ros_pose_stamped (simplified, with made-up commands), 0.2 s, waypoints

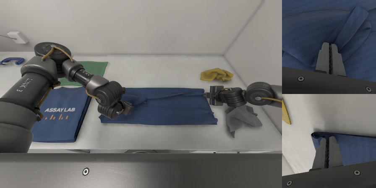R 511 -431 787, 61 0 -79, -79 0 -61, 4. L 432 72 795, 53 -28 -80, -53 -85 -6, 3. Base. Head 0 55. Camera 122 0 1351, 57 0 -82, 0 -100 0
right_pose: {position: {x: 0.5112, y: -0.4308, z: 0.7873}, orientation: {x: -0.668, y: 0.669, z: -0.229, w: 0.231}}
right_gripper: {position: 0.0038}
left_pose: {position: {x: 0.4316, y: 0.0723, z: 0.7954}, orientation: {x: 0.908, y: -0.271, z: 0.312, w: 0.061}}
left_gripper: {position: 0.0032}
base: {forward: 0.0000, left: 0.0000, turn_left: 0.000}
head: {pan: 0.001, tilt: 0.961}

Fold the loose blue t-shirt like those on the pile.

right_pose: {position: {x: 0.5104, y: -0.4309, z: 0.7881}, orientation: {x: -0.669, y: 0.671, z: -0.226, w: 0.228}}
right_gripper: {position: 0.0148}
left_pose: {position: {x: 0.4288, y: 0.0693, z: 0.7943}, orientation: {x: 0.908, y: -0.274, z: 0.309, w: 0.068}}
left_gripper: {position: 0.0172}
base: {forward: 0.0002, left: 0.0000, turn_left: 0.000}
head: {pan: 0.002, tilt: 0.961}
